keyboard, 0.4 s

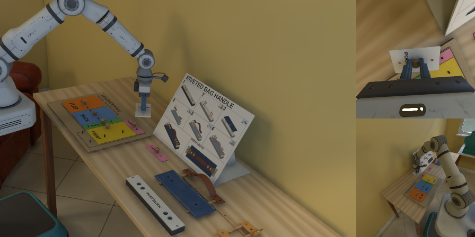R -77 869 1697, 1 100 1, 6 1 -100, 17. Camera 955, 4 47 88, 100 -9 0

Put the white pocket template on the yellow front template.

> a31 s39 q33 x17
